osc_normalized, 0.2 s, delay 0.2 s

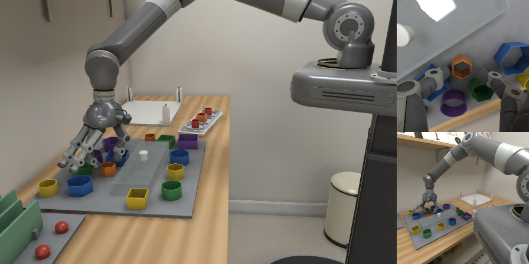R 637 340 63, 2 7 -100, 21 97 7, 47, tips 0 -36 176, 30 124 157, 0 34 178, -30 123 159. Camera -11 1010 472, 43 -83 -35, -89 -46 -1

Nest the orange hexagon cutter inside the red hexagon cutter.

[-0.002, 0.000, -0.026, 0.000, 0.000, 0.000, 0.37, 0.000, 0.000, 0.000, 0.000, 0.000, 0.000, 0.000, 0.000, 0.000, 0.000, 0.000, 0.000]
